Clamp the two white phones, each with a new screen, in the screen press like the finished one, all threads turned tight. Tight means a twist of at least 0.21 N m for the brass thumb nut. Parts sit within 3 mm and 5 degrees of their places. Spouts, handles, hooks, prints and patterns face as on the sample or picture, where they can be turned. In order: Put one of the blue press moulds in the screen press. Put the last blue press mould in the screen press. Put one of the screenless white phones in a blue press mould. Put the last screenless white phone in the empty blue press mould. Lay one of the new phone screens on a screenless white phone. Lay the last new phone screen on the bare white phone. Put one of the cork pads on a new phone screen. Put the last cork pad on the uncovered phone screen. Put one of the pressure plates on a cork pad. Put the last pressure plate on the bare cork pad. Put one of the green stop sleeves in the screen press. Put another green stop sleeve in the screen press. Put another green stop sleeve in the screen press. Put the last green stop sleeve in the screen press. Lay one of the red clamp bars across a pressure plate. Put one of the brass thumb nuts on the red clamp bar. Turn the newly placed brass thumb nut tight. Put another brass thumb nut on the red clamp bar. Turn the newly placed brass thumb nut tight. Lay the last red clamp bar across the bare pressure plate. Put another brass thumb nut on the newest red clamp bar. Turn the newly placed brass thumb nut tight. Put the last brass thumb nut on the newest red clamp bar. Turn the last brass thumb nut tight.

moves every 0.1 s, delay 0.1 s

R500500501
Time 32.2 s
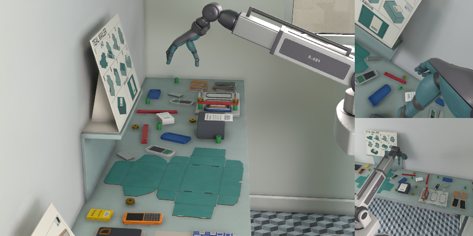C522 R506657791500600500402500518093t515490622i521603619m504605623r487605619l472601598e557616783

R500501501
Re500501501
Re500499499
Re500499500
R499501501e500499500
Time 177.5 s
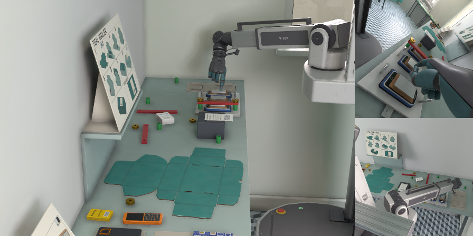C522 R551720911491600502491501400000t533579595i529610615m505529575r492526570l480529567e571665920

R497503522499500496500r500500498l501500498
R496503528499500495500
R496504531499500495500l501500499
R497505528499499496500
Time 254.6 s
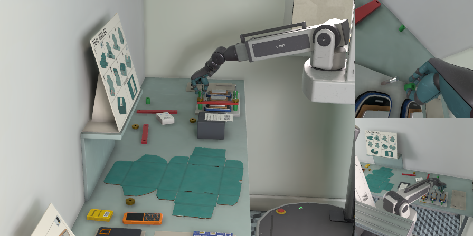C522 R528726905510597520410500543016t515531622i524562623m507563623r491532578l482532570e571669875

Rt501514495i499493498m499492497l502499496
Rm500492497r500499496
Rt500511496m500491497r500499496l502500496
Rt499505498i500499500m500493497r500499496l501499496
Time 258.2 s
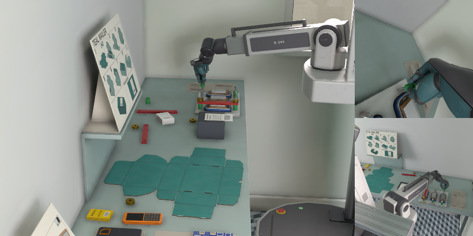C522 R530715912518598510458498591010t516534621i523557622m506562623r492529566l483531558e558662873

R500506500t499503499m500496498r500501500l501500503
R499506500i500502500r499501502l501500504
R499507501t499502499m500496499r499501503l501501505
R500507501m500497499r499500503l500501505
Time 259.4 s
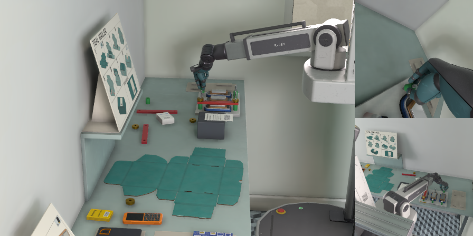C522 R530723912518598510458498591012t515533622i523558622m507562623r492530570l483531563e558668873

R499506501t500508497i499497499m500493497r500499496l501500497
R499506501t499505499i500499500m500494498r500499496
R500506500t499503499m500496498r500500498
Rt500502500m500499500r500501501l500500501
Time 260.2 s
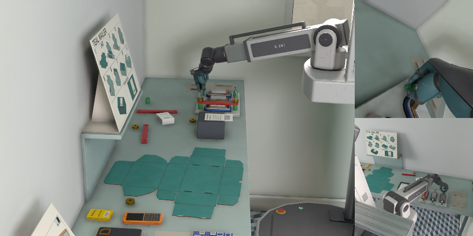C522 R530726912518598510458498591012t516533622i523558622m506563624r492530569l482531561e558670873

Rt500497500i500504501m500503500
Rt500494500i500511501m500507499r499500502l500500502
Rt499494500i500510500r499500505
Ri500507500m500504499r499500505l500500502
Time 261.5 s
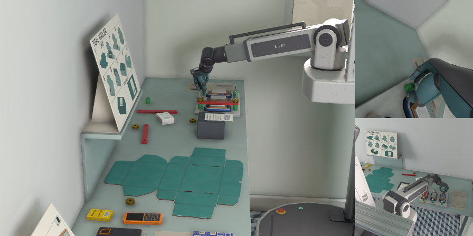C522 R530725912518598510458498591027t515526622i523569623m506569623r492531578l482533569e558669873

R490460497t500497500l500500501
R474466492499501502500
R458478488499501503500
R449489485498502504500
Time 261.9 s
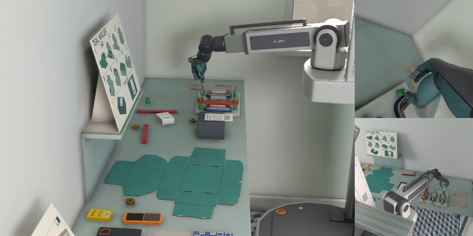C522 R525711910516598509459498591033t515523622i523572623m506572623r492531578l482532570e555657872

R447494484498502504500
R446497483497502504500
R447499484497502504500
R447501484498502505500
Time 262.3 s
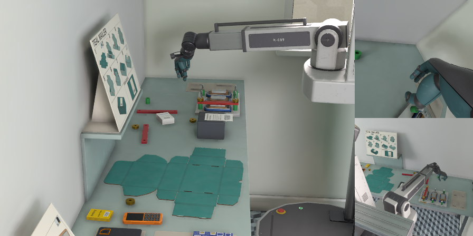C522 R504707904511599506461499592034t515523622i523572623m506572623r492531578l482532570e536655869

R447503483498502505500
R448506483498502505500
R450511484498502505500
R456519487498502504500
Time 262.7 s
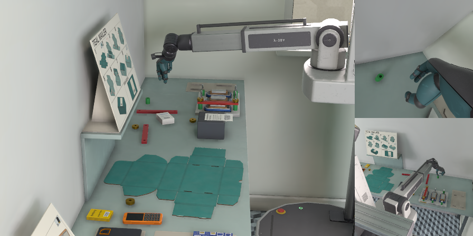C522 R481708897505600503464499593034t515523622i523572623m506572623r492531578l482532570e516656864

R464526489498501503500
R478526494498500503500
R490520497499500502500
R498511499
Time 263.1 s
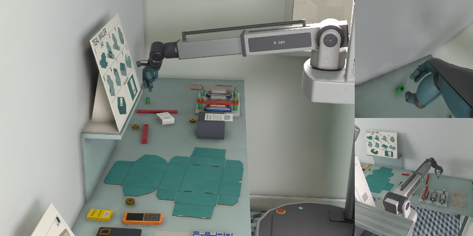C522 R466718892501600500466500594034t515523622i523572623m506572623r492531578l482532570e503664862

R500504500
hold
hold
hold
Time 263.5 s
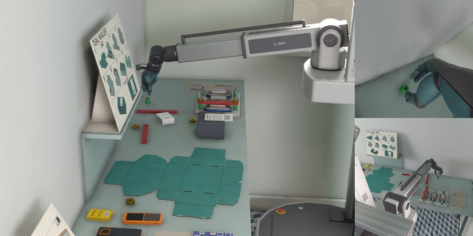C522 R466721892500600500466500594034t515523622i523572623m506572623r492531578l482532570e502667861

hold
R499506501
R499512501
R499518500500501500500
R499519500
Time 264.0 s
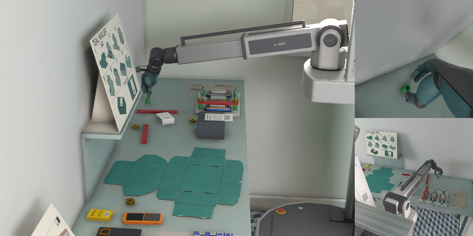C522 R465724892500600500466500594034t515523622i523572623m506572623r492531578l482532570e502669862

R499516500
R500510501
hold
R500502501
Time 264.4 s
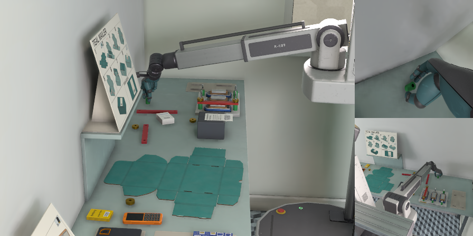C522 R465730892500600500467500594034t515523622i523572623m506572623r492531578l482532570e502674861

Rt500503500i500501500m500498500
R500500500t500506500i500497500m500495500
Rt500506500i500494500m500492500
Rt500505500i500490500m500495500
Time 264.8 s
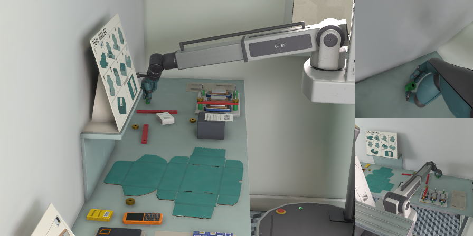C522 R465730892500600500467500594028t515527622i523571623m506569623r492531578l482532570e502675862

Rt500505500i500491500m500495500
Rt500505500i500497500m500496500
Rt500501500m500499500
Rt501506498i500498500m500497499r500500499
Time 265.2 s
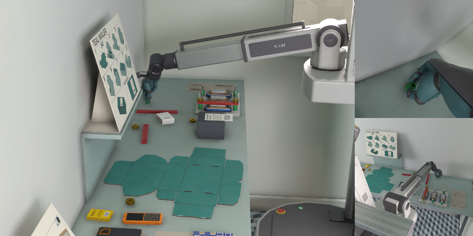C522 R465730892500600500467500594016t515532622i523562623m506563623r492531578l482532570e502675861

Rt501510496i499495499m500495498r500499496l501499496
Rt501506498i500497500m500496499
Rt500506498i500497499m500495498r500499496l502499496
Rt500507498i500496499m500494498r500499496l502500496
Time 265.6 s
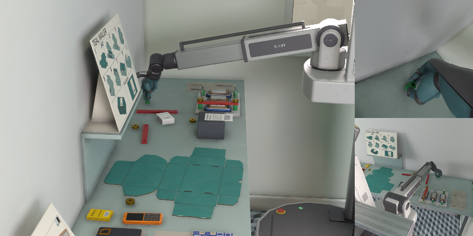C522 R465730892500600500467500594013t516534621i524561623m506563623r492530575l483531566e502675861

Rt500509497m500493497r500499496l501500496
Rr500499496l501499496
Rr500499496l501499496
R500499501t500510497i499496499r500499496l501500496
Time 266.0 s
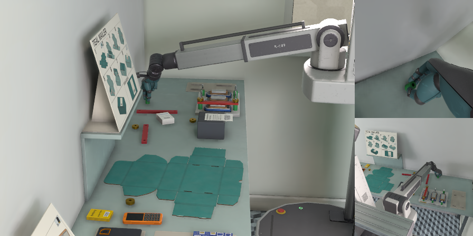C522 R465730892500600500467500594012t516534621i524560622m507562623r492529571l484531562e502675861

R500492501r500499496l500500497
R500482500r500499496
R502470500500502500500t500511496r500500496l500500498
R506460500500504500500m499493497
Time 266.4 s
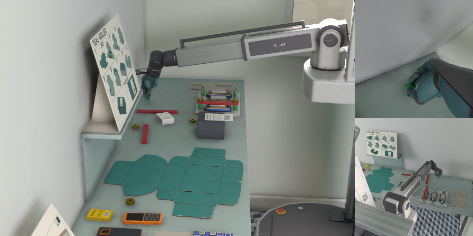C522 R465725892500600500467500594012t515534622i524560622m507562623r492528567l483531558e502672861

R518457500500506500500
R530460499500507500500t501512496i499495499m499492497r500501497
R541470499500508500500t501513495i499494499
R547479499500509499500
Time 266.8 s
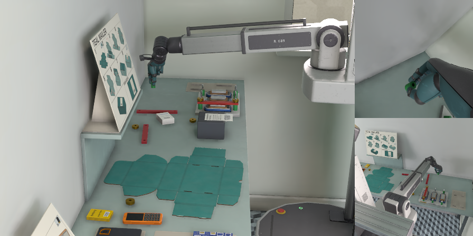C522 R477707891499600500477500597011t515535621i524560622m506562622r492529564l483531556e511655859

R550488499500510499500m500492497
R552494499500511499500t501511496i499496499
R554499499500511500500t500510497m500493498
R554501499500510500500t500509497i499497499m500494498
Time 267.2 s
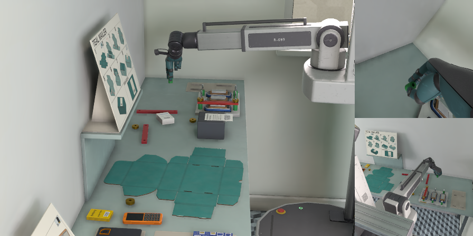C522 R498703890499600500492500600011t515534621i523559622m506562623r492529564l483531556e529651857

R553503498500509499500t500508497
R553504498500509499500t500507498i500498500m500496498l500500501
R550507499500508499500t500506499i500499500r499500499l500500502
R543511500500507499500t500505499r499501500l501500503
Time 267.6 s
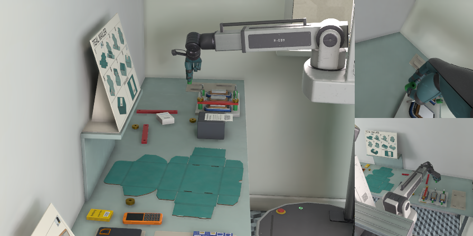C522 R517704889499600500503500600012t515534622i523560622m506562623r492529564l483531556e543652855

R529514500500505499500m500496499l501500503
R516514500500503499500m500497499r500500501l501500504
R506509500t500504498i500499500r500500501
Rt500503499i500501500m500497499r500500502l500500504
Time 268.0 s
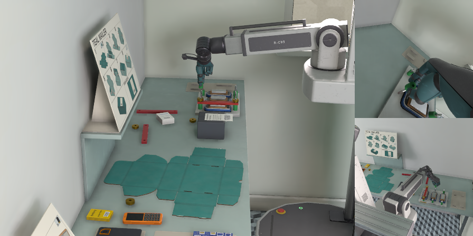C522 R529710889499600500509500600013t515533622i523560622m506562623r492529567l483531559e554656854

Rm500498499r500500502l500501504
Rt500505499i500499500m500496499r500500502l500501504
Rt500509497i499496499m500494498r500500499l501500501
R500502501t501510497r500500496l501500498
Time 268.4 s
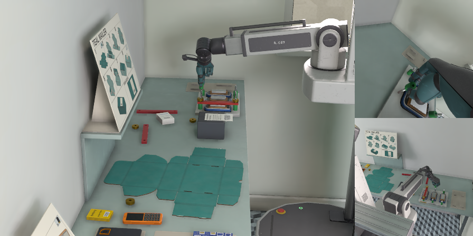C522 R529710889500600500509500600013t515533622i524560622m506562623r492529570l483531562e554656854

R500505502500500499500l501500497
R500506502500500498500t501510496i500496499m500493497r500499496l501500497
R500506501t501514495i499494499m500491497r500500496l501500498
R500506501
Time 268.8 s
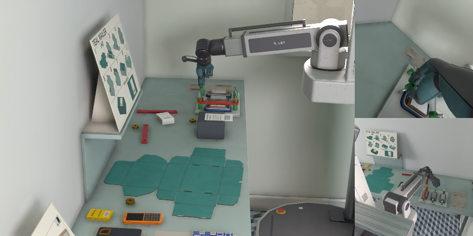C522 R529712889501600500509499600011t515534622i524560622m506562623r492529566l483531558e553658854

R500506501t501514495i499494498m499491496
R499506501t500510497i499496499m499493497r499500498l501500499
R499506500t500507498i500498500m500495498
R499506500t500510497i499497499m500494498l501500500
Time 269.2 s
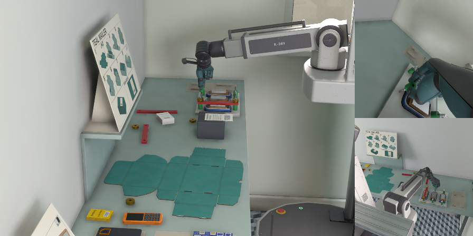C522 R529714889501600500509499600011t515534622i523559622m506561623r492529564l483531557e553659854

R500506501t501513496i499495499m500492497
R500506501t500509497i499497499m500494497l500500501
R500506501t500510497i499496499m500493497
R499506500t500508498i500497500m500495498
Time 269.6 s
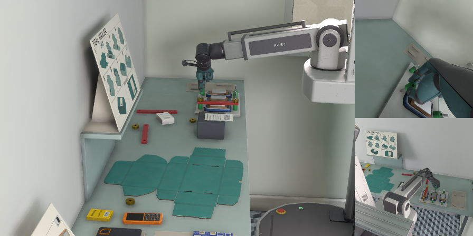C522 R529717889501600500509499600012t515534622i523560622m506561623r492529564l482531557e553662854

R499507500t500506498i500498499l501500501
R500507501t500505499i500499500m500496499r500501501l501500503
R500506501t500503499i499500500m500497499r500501503l501500505
R499506501i500501500r500501505l501500506
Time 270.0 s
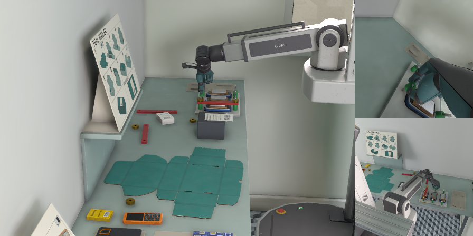C522 R529719889501600500509499600013t515533622i524560622m506562623r492529566l482531559e553664854

R499506500t500503499r499500505l501501506
R499506500m500498499r499500504l501501505
R500506500t500502499r499500504l500501505
R500506501r500501503
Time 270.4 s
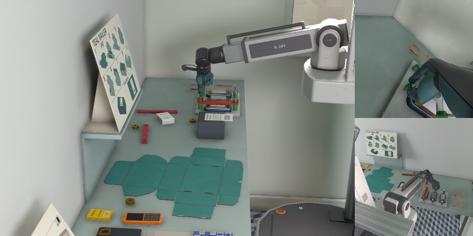C522 R529722889501600500509499600014t515533622i524561623m506562623r491530572l482531565e553666854

R500506501l500501503
R499506501t501506499i500498500m500496499
R499506500r500499498l501500499
R499506500t501507498r500499496l501500497
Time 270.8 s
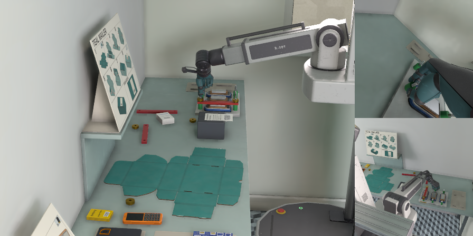C522 R529724889502600500509499600013t515533622i524560622m506562623r492531575l482532567e553668854

R500506501t500505498
R500506501t500504499m500497499r500500498l501500499
Rt500501500i500499500m500499500r500500501l500500502
Rt500499500i500501500m500501500r500500502
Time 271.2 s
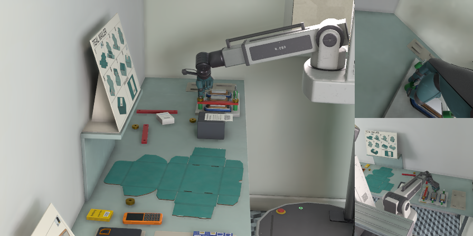C522 R529726889501600501509499600013t515533622i524560622m507562623r492530572l483531564e553670855

hold
Rt500499500i500502500m500501500
Rt500499500m500502500
Rt500497500i500504501m500504500
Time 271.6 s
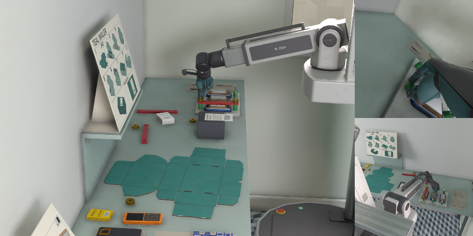C522 R529727889501600500509499600016t515531622i524562623m507563624r492530574l482531566e553670855

Rt500494500i500507501m500506500r500501502l500501502
Ri500507500r500501503
Ri500504500l500501504
Rm500501499r499501502
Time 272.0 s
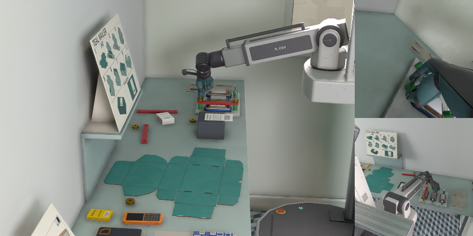C522 R529727889501600500509499600027t515526622i524568624m507569624r492531576l482532567e553670855

hold
hold
Rl500500501
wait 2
R499491500t500501500
R499481500t500500499i500501500m500501501
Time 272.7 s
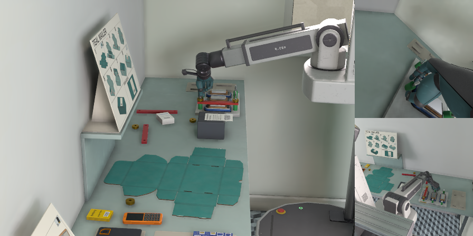C522 R529727889501600500509499600028t515525622i524569623m507569623r491532578l481532570e553670855

R498468498499498500500t500497500i500503500m500503501
R495461493499495500500t500497500m500503500
R485466479500490500500
R476478465500485500500
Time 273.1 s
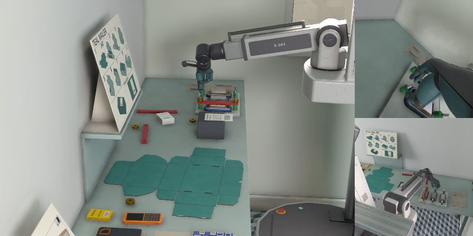C522 R528715888501600500506500600032t515524622i524571623m507572623r491532578l481532570e553660854

R471488457500481500500
R470494454500480501500
R469498454500478501500
R469499454499477500500
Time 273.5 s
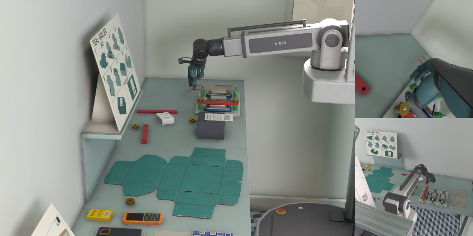C522 R516708869501600501478499597034t515523622i524572623m507572623r491532578l481532570e549655838

R469500454499476500500
R469501454499475501500
R469501453499474501500
R469500454499473501500
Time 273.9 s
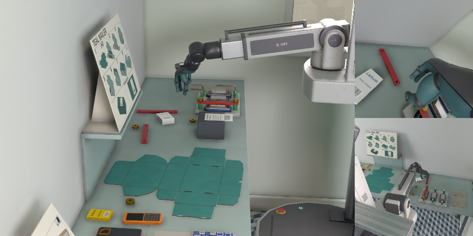C522 R503708850501600501446499584034t515523622i524572623m507572623r491532578l481532570e545654826

R469500454498473501500
R469500454498473500500
R469500454499474500500
R469501454499475501500
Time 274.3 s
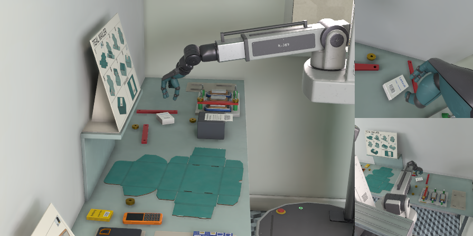C522 R490707830501600501418500558034t515523622i524572623m507572623r491532578l481532570e538654818

R469503454499475501500
R469505454499476501500
R470510455499478500500
R471516458498480500500
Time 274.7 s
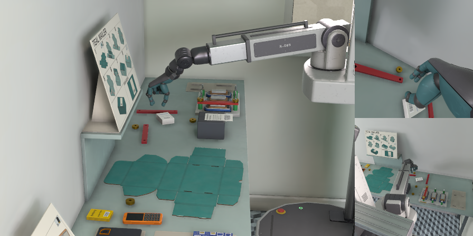C522 R479708813500600501405500530034t515523622i524572623m507572623r491532578l481532570e531655811

R476525465498482500500
R482532474499484501500
R490531485499489501500
R495523494499493500500
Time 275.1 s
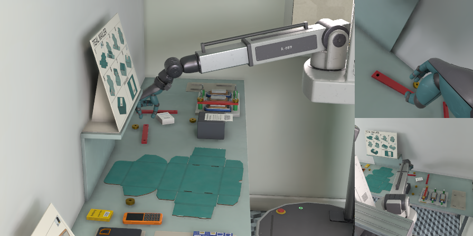C522 R469717798500600501400500505034t515523622i524572623m507572623r491532578l481532570e521663805

R499513500
hold
hold
hold
